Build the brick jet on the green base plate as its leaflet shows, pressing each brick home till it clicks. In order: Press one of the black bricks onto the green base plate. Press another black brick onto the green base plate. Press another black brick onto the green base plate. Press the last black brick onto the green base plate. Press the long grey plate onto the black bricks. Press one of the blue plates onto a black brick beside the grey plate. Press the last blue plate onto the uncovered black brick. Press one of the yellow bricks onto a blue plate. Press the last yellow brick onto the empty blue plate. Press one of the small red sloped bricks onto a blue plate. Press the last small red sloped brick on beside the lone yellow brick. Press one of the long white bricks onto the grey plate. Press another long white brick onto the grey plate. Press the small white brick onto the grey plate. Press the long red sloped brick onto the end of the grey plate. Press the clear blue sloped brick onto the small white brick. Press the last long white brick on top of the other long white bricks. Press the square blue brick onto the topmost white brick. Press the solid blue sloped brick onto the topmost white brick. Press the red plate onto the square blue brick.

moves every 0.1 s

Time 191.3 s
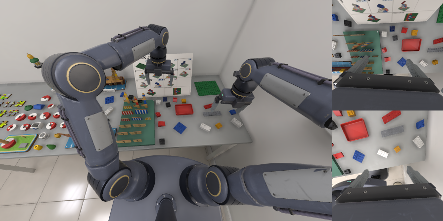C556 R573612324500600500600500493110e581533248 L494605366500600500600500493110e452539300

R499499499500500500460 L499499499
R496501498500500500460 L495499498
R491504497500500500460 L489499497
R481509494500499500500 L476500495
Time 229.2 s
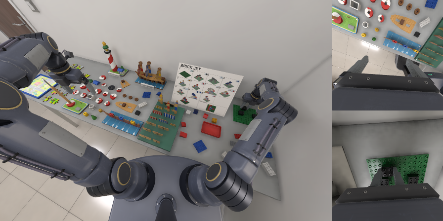C556 R651672371500600500594500465030e609590308 L395604350500600500600500493110e422536277

R500502500
R500502500
R500503500
R499503499
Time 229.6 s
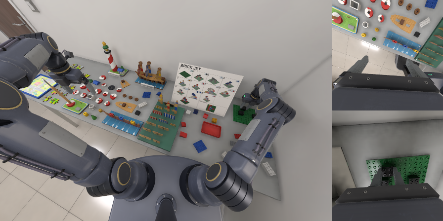C556 R651673371500600500594500465030e609591309 L395604350500600500600500493110e422536277

R499504498
R499506498
R498510498
R498513497
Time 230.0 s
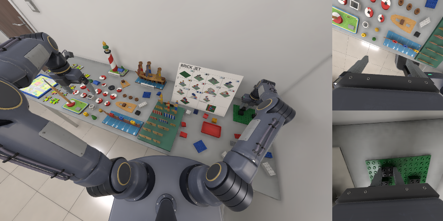C556 R651674371501600501594499465030e609592309 L395605350500600500600500493110e422536277

R498513497
R498514497
hold
hold
R499507498
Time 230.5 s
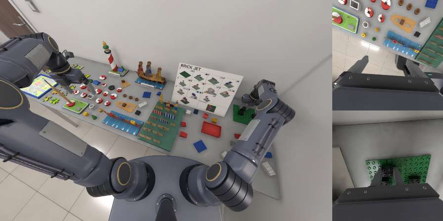C556 R652674371501600501594499465030e610592309 L396605351500600500600500493110e423536278

R499501499499500501510
R499499499500500501509
hold
hold
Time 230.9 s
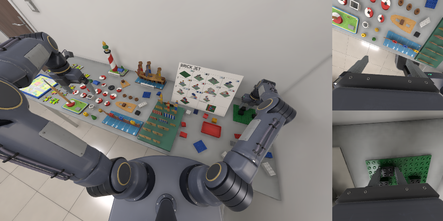C556 R651674371500600501594500465039e609591308 L395604350500600500600500493110e422536277

R500498499
R500492499
R499484499
R496470499500499500500
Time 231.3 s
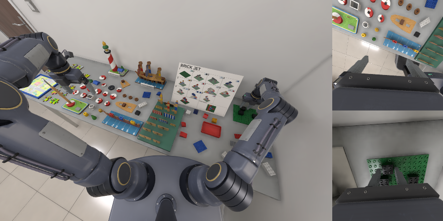C556 R651670371500600501594500465039e609590308 L395604350500600500600500493110e422536277

R494458499500499500506
R489450498500498500500
R485447498500497500500
R484444498500496500500
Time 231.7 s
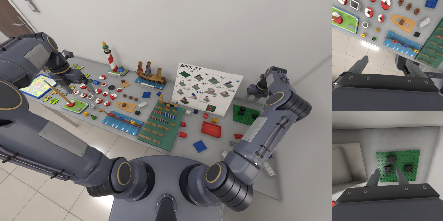C556 R646649371500600501595500469045e606578305 L395604350500600500600500493110e422536277

R482444498499496500500
R479447498499496500500
R473451498500495500500
R463461498500492500500
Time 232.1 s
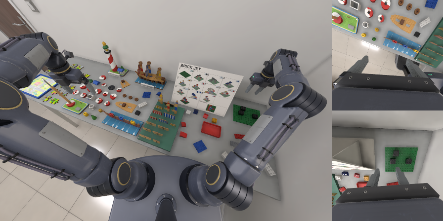C556 R636628370501600501597500475045e600566301 L395604350500600500600500493110e422536277

R454474497500490500500
R446486497500489500500
R444495497500488501500
R443501497500488501500
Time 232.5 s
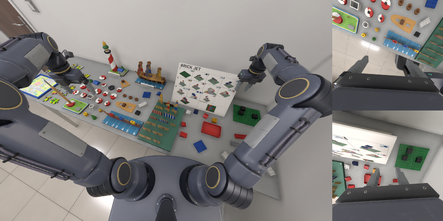C556 R614623370500600501600500492045e593554296 L395604350500600500600500493110e422536277

R444503497500488500500
R443503497500488500500
R444503497500488500500e490492498
R443503497500488500500
